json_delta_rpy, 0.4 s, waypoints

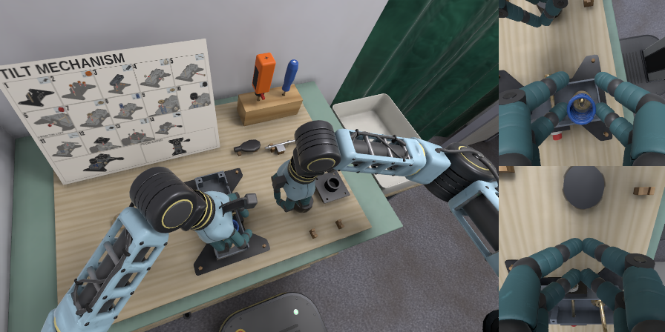R 427 -39 113, 0 0 -100, -100 0 0, 0, tips 19 -6 130, 19 7 130, -19 5 131, -19 -8 131. L 385 101 161, -7 -50 -86, -99 17 -2, 24, tips 19 20 131, 19 -20 131, -19 -21 132, -19 21 131. Base. Camera 253 182 692, 42 -25 -87, -33 -94 11

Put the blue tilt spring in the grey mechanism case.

{"right": {"position": {"x": -0.2, "y": -0.1, "z": 0.1}, "rotation": {"roll": 0.2, "pitch": 0.4, "yaw": 0.0}, "thumb": {"thumb_x": 0.0, "thumb_y": 1.2, "thumb_z": -0.9}, "index": {"index_x": 0.0, "index_y": -3.9, "index_z": -1.2}, "middle": {"middle_x": 0.0, "middle_y": -4.1, "middle_z": -1.7}, "ring": {"ring_x": 0.0, "ring_y": 3.2, "ring_z": -2.0}}, "left": {"position": {"x": 0.6, "y": 0.5, "z": -27.3}, "rotation": {"roll": 0.5, "pitch": 0.6, "yaw": 0.0}, "grip": 0.22, "thumb": {"thumb_x": 0.0, "thumb_y": 0.2, "thumb_z": 0.1}, "index": {"index_x": 0.0, "index_y": -0.3, "index_z": 0.3}, "middle": {"middle_x": 0.0, "middle_y": 14.0, "middle_z": -4.0}, "ring": {"ring_x": 0.0, "ring_y": -13.1, "ring_z": -4.0}}, "base": {"forward": 0.5, "left": 0.1, "turn_left": 0.0}}
